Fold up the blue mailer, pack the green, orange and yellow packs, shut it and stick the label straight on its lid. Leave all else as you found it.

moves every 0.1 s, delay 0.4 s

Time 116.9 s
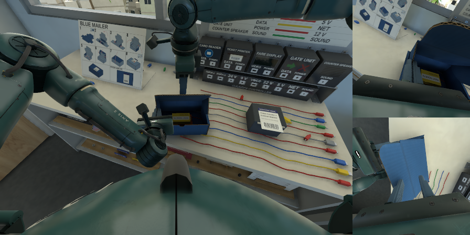C550 R505573345499600510498490600040e572507307 L482598343494535594599494508002e430535313 E500550

R500516497509500500500e499495498
R501516499509500500500
R501516501508500500500
R501514501507500500500
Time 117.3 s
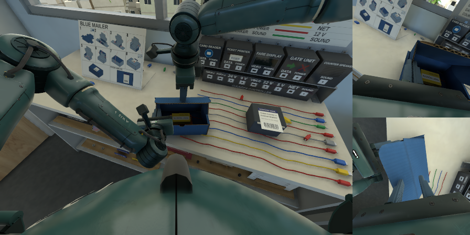C550 R505577342499598520498480598040e574506306 L482599343494534594599494508002e430535313 E500550

R500509500
hold
hold
L500499500500500500522
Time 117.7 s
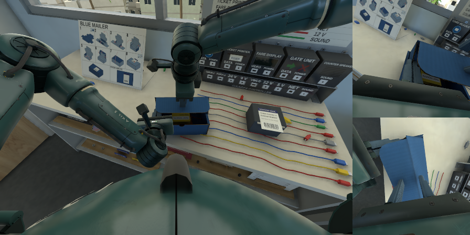C550 R505583342499595532498468595040e574504306 L482599343494534594599494509002e430535313 E500550

hold
hold
hold
hold
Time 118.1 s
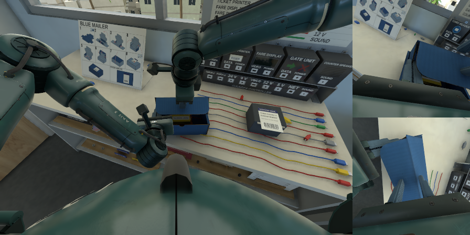C550 R505583342499594534498466594039e574504306 L482599343494534594599494509002e430535313 E500550

hold
L500500499
R500500501498500500500 L500497495
R500497500496500500500 L500494491
R500496500496500500500 L498494490499501500500
R501496500496500500500 L494494491497502500540
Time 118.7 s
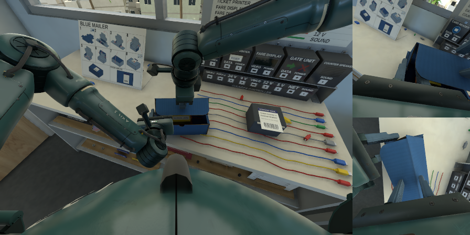C550 R505584341499594534498466594040e574504306 L482598343494534594599494509024e430535313 E500550

L484495492493504501540
L474495496489506501540e451484484
R500501500 L465497505483507500540e425485469
L462497515478508500534e416488454
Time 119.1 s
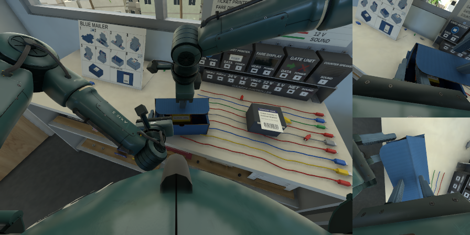C550 R505583341499596530498470596040e574505306 L482596340494535594600494508024e429535313 E500550

L466497525474507500500e434482454
L473496531471505498500e463476465
L484495535471503497500e487482484
L492496536473502496500e500495499
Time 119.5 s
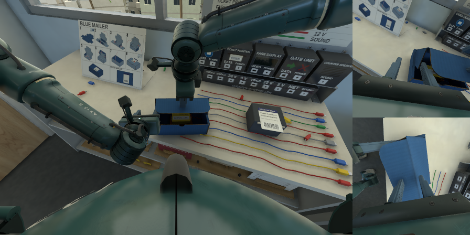C550 R505582341498596527498473596040e574505306 L474594337500546589600495502050e410529306 E500550

L502500536473503494500e513504513
L511503537474503492500
L521506537476503491500
L529510535479503490500
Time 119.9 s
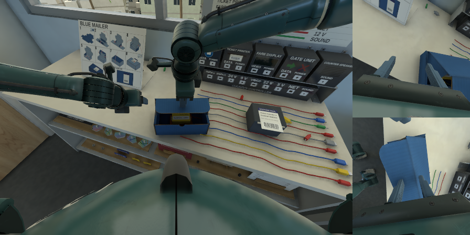C550 R505582341499596527498472596040e574505306 L461592350510579561600491496080e391521292 E500550

L536513532483503490500
L542517525488502492500
L547521518491501495500
L546526510
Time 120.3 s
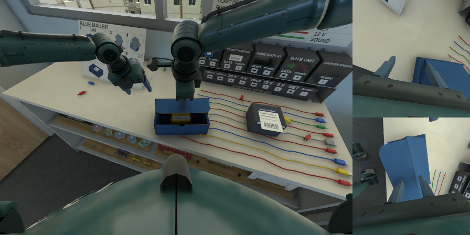C550 R506582341499596527498473596040e574505306 L465592367521594528598479497080e401525301 E500550

L542529504499500499500e542517509
L532528498
L523524494
L513519489
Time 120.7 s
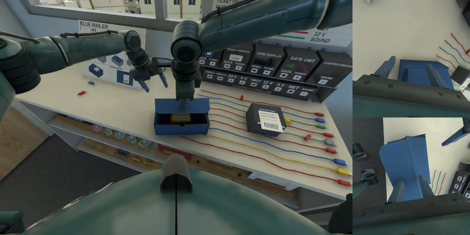C550 R506582341499596527498473596040e574505306 L482599378533594508594467499080e423536312 E500550

R500501501 L507512485
R500504502502500500500 L502506485
R500507502504500500500 L500502486
R500509502505500500500 L499500490
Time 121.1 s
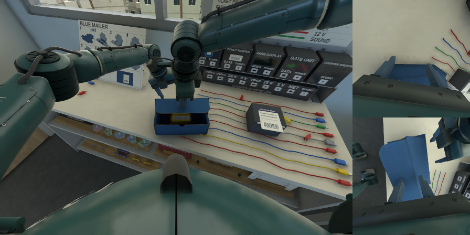C550 R505582341499596527498473596040e574505306 L496610378534594507594466499080e436543314 E500550

R500509502505500500500 L500500493
R500506503
hold
hold
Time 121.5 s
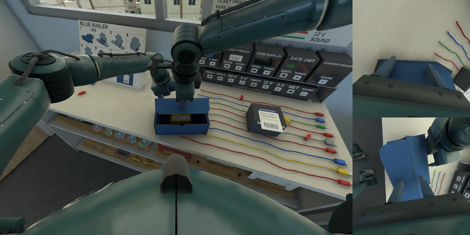C550 R506583341499596530498470595040e574505306 L498613372534594507594466499080e432543314 E500550

R500502503502500500500
R500506504504501500500e496497500
R500509504507501500500
R500512504508500500500
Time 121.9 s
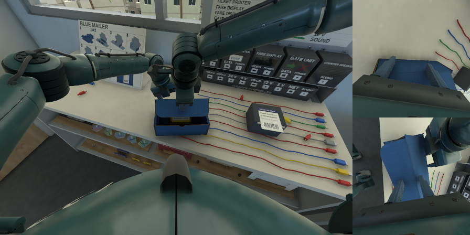C550 R506585341499594533498467594040e574505306 L498613371534594508594466500080e431542313 E500550

R500513504508500500500
R500513505509500500500
R500513504509500500500
R500513503506500500500
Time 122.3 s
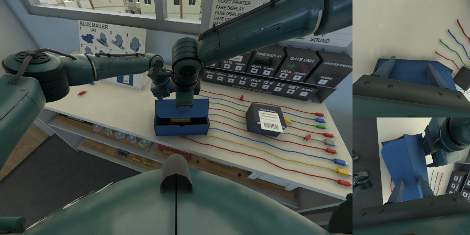C550 R506587342499593537499463593040e572505306 L498613371534594508594466500080e431542313 E500550

R500512503
R500512502e495504502
R500511501
R500510499
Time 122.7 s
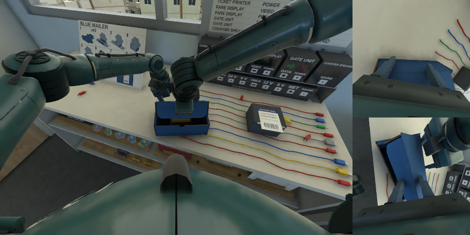C550 R506592343499588548498452588040e570506307 L498613371534594508594466500080e431542313 E500550

R500510498
R500509497
R500508498
R500505499
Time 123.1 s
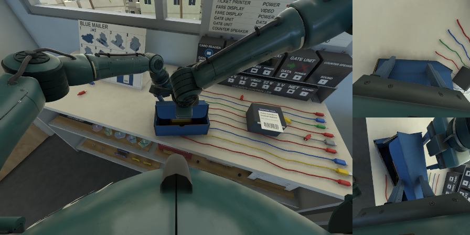C550 R505595343499587550498450587041e568507308 L498613371534594508594466500080e431542313 E500550

hold
R500502500
hold
R500502500499500500529 L501501498499501500460
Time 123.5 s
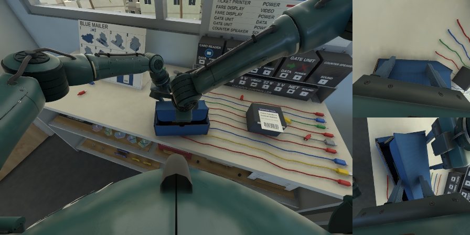C550 R505598342499586550498450586041e568509309 L498613371534594508594466500080e431542313 E500550

R500503498498500500500 L497497500499501500460
R500503495496500500500 L492493502500501500460
R500504492493500500500 L483486505500500500460
R500506491489500500500 L476479506500500500467
R500509490487500500500e503503501 L469474503e476482494
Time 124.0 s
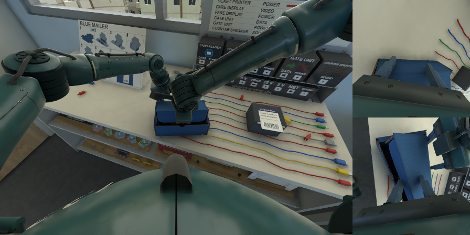C550 R505599341499587549498451587048e568509309 L498613370534594507594465500073e431542313 E500550

R500511489486500500500e503508503 L464472498500500501500
R500511491487500500500 L462473490500500504500
R500511494489500500500 L463477483501499506500
R500511497493500500500 L467482479502499509500
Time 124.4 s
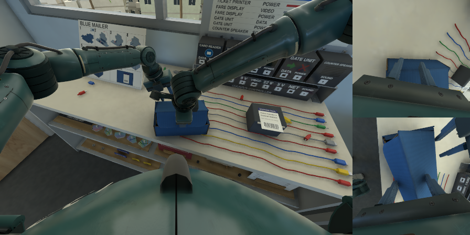C550 R506601338499592539498461592070e569510309 L490606372534594507594466500037e426539312 E500550

R500511498496500500500 L473487478501499510500
R500510499 L482492482501500509500
R500510499 L488496487501500506500
R500507500 L494499493500500503500
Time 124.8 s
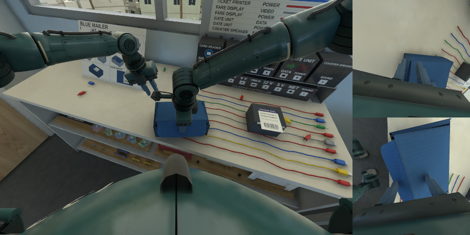C550 R505605335499597523498477597070e570514310 L475596366529595509596471500026e412530308 E500550

hold
hold
hold
hold
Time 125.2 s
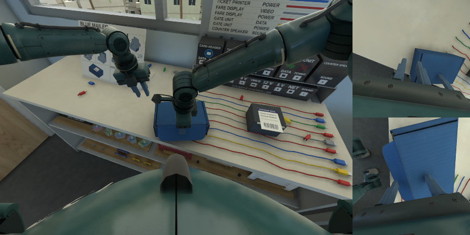C550 R505608335499598522498478598070e570517311 L467593360518598511598482500026e405524303 E500550

R501501500498500500500 L503501507499500498540
R501497500497499500500 L507503515499500496540
R502491501497499500500 L514506524499499493540
R502485502496499500500 L522509530499499491540
R502480503495499500500 L532514532499500491532e535519517
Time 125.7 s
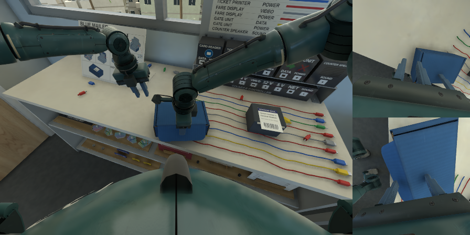C550 R506608335499598522498478598070e569517311 L467593359517598511598482500026e405524303 E500550

R501478505494499500500 L540519529499500492500
R501478507494500499500e500494498 L544524519499500495500
R500479509494500499500e499493498 L543528509
R499481510495500500500 L537529502501500499500
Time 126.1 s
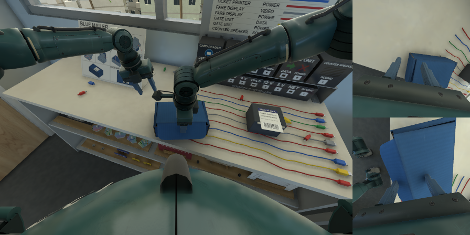C550 R506605335499598518497482598070e572516311 L473595369526596509596473501057e412530307 E500550

R499485509495500500500 L527526499
R500489506 L515519498
R499493504498500500500 L508513498
R500497502499500500500 L503507498
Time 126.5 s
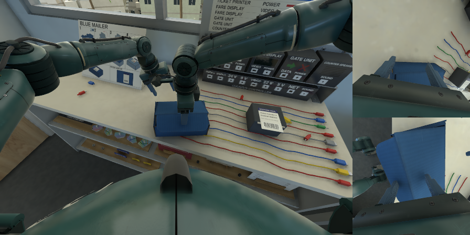C550 R506595338499600509496491600070e573513310 L490604377534594507594466502080e430538313 E500550

hold
R500500500
hold
R500500500501500500470
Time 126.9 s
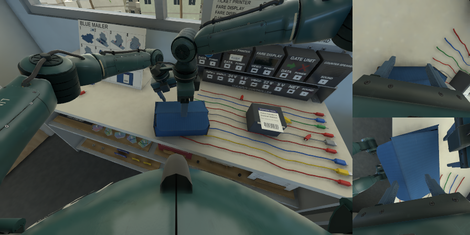C550 R506590341499600504496496600070e572513310 L498613377534594508594466502080e436544314 E500550

R500500498504500500500 L500500499
R500501496508500500500 L500500496
R501501492516500500500 L500500492
R501500489522500501500 L500500489
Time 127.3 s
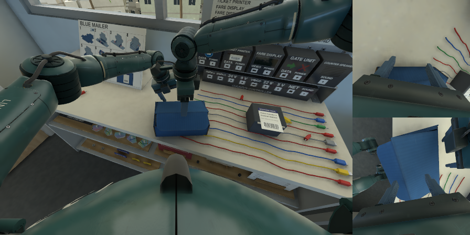C550 R506590341499600504496496600070e572513310 L498613377534594508594466501080e436544314 E500550

R500499486524500501500e496475490 L500500488
R500499487523500501500e490477491 L501500489
R499499490518500501500e489485495 L500500491
R499499494512500501500e492493498 L500500494
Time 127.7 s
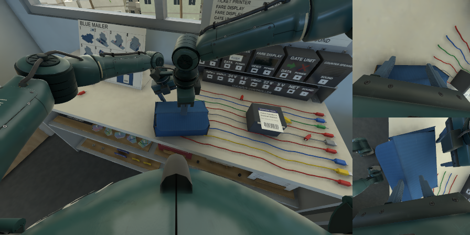C550 R506590338499598521496479598040e573510308 L498613374534594508594466501080e435544314 E500550

R500503499507500501500
R500508502504500500500 L500500499
R500508505502500500500
R500504506502500500500
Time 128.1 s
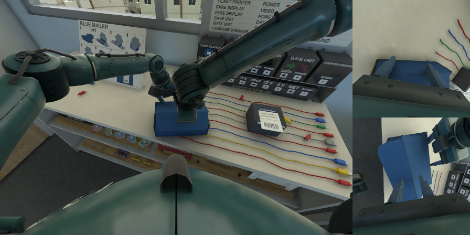C550 R506590333498587549496451587040e571501305 L498613370534594508594466502080e431542313 E500550

R500500506
R500498507
R500497509
R500497509
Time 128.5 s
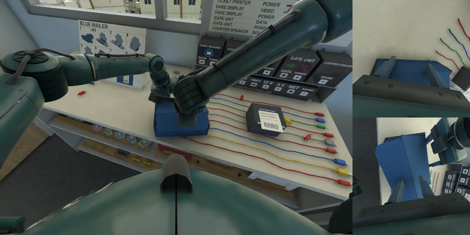C550 R506592335497584554497446584040e569502305 L498613369534594508594466501080e430542313 E500550

R500497510
R500497510
R500498508
hold
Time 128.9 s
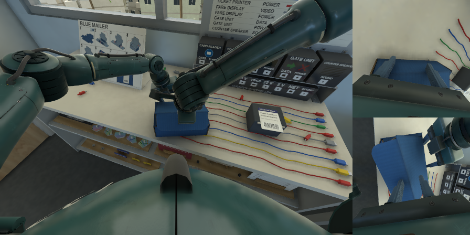C550 R506592337497584554497446584040e569502306 L498613370534594508594466502080e430542313 E500550

hold
R500500503
hold
R500501505
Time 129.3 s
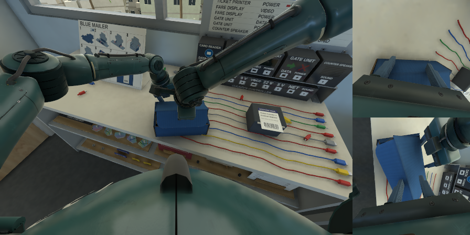C550 R506590340497584554496446584040e570502306 L498613370534594508594466502080e430542313 E500550

R500502507
R500503509
R500503510
R500503510 L502501497
R500503510
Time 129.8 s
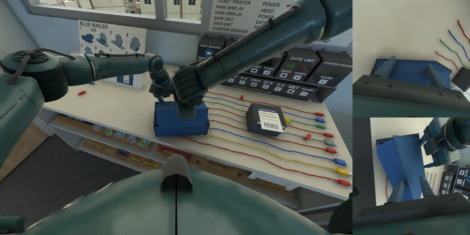C550 R506590340497584554497446584041e570502306 L498613370534594509594466502080e430542313 E500550

R500503509
hold
hold
hold
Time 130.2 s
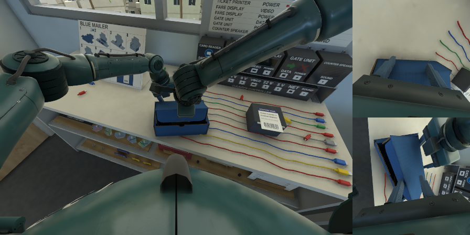C550 R506591342497585553496447585041e570503306 L498613371534594509594466502080e430542313 E500550

hold
R501511503499501500500e495504503
R501520501496501500500
R501518499496500499500
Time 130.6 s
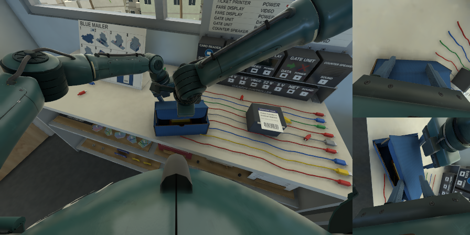C550 R506591343497585553496447585041e570504306 L498613371534594509594466502080e430542313 E500550

R501511497496500499500
R500506496496500500500
R500505496496500500500
R500505496497500500500
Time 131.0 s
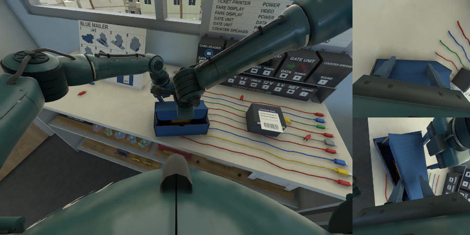C550 R506596343497587549497451587040e569505307 L498613370534594509594466502080e430542313 E500550

R501505496498500500500
R501506496498500500500
R501505497498501500500
R500504498498501499500
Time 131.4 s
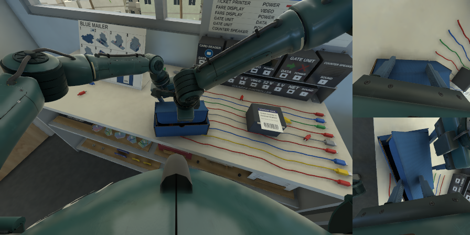C550 R506599341497590544496456590041e569507308 L498613370534594508594466502080e430542313 E500550

hold
hold
R500501500
R500501500499500501500
